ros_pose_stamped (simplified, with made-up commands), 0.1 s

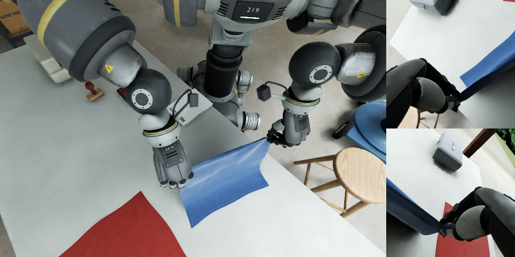R 619 -150 192, 0 0 -100, 89 45 0, 0, tips 14 33 105, 19 44 106, 3 40 105, -10 38 103, -24 40 91. L 511 71 192, -29 -15 -95, -84 -43 32, 0, tips 11 -34 105, 17 -44 106, 2 -42 106, -10 -39 103, -23 -40 91. Camera 731 -136 595, -50 2 -87, -4 100 4
right_pose: {position: {x: 0.6186, y: -0.1499, z: 0.1923}, orientation: {x: -0.525, y: -0.851, z: -0.002, w: 0.001}}
right_gripper: {position: 0.0000}
right_thumb: {thumb_x: 0.0135, thumb_y: 0.0334, thumb_z: 0.1053}
right_index: {index_x: 0.0194, index_y: 0.0436, index_z: 0.1060}
right_middle: {middle_x: 0.0026, middle_y: 0.0398, middle_z: 0.1053}
right_ring: {ring_x: -0.0105, ring_y: 0.0384, ring_z: 0.1026}
right_little: {little_x: -0.0235, little_y: 0.0401, little_z: 0.0913}
left_pose: {position: {x: 0.5106, y: 0.0711, z: 0.1922}, orientation: {x: 0.841, y: -0.515, z: -0.084, w: 0.140}}
left_gripper: {position: 0.0000}
left_thumb: {thumb_x: 0.0114, thumb_y: -0.0343, thumb_z: 0.1046}
left_index: {index_x: 0.0168, index_y: -0.0442, index_z: 0.1061}
left_middle: {middle_x: 0.0021, middle_y: -0.0424, middle_z: 0.1055}
left_ring: {ring_x: -0.0105, ring_y: -0.0386, ring_z: 0.1025}
left_little: {little_x: -0.0235, little_y: -0.0400, little_z: 0.0913}

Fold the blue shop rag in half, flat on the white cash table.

right_pose: {position: {x: 0.6166, y: -0.1469, z: 0.2425}, orientation: {x: -0.525, y: -0.851, z: 0.000, w: -0.002}}
right_thumb: {thumb_x: 0.0159, thumb_y: 0.0608, thumb_z: 0.0925}
right_index: {index_x: 0.0157, index_y: 0.0266, index_z: 0.0983}
right_middle: {middle_x: 0.0043, middle_y: 0.0335, middle_z: 0.1020}
right_ring: {ring_x: -0.0105, ring_y: 0.0383, ring_z: 0.1026}
right_little: {little_x: -0.0234, little_y: 0.0410, little_z: 0.0913}
left_pose: {position: {x: 0.5085, y: 0.0729, z: 0.2422}, orientation: {x: 0.830, y: -0.513, z: -0.116, w: 0.186}}
left_thumb: {thumb_x: 0.0161, thumb_y: -0.0595, thumb_z: 0.0928}
left_index: {index_x: 0.0157, index_y: -0.0278, index_z: 0.0989}
left_middle: {middle_x: 0.0044, middle_y: -0.0350, middle_z: 0.1014}
left_ring: {ring_x: -0.0104, ring_y: -0.0393, ring_z: 0.1024}
